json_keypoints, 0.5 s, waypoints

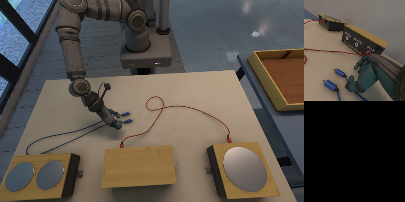R 510 -88 36, -13 40 -91, 95 31 0, 13, tips 14 22 90, 14 57 92, 5 37 62. Base. Camera 752 55 610, -51 1 -86, 5 100 -2
{"arm": {"points": [525.5, -136.4, 144.8, 494.5, -93.3, 35.9, 525.6, -83.1, 36.1], "thumb": [14.2, 21.5, 90.0], "index": [14.2, 57.0, 91.9], "middle": [5.4, 36.7, 62.0]}, "base": [0.0, 0.0, 0.000]}

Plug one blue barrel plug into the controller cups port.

{"arm": {"points": [520.1, -105.6, 112.3, 488.5, -63.2, 3.3, 519.9, -52.5, 3.4], "thumb": [14.3, 20.7, 90.2], "index": [14.0, 57.0, 91.4], "middle": [5.4, 36.7, 61.8]}}
